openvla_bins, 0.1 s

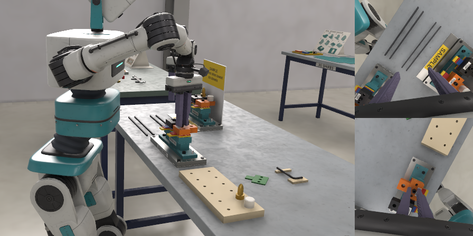R 17 16 1464, -5 96 28, -78 14 -61, 18. L -6 -95 1745, -5 96 28, 38 -24 89, 87. Base. Camera 546, 5 -96 -28

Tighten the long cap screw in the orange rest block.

128 128 128 130 84 116 35 128 128 128 128 128 128 173 128 128 128
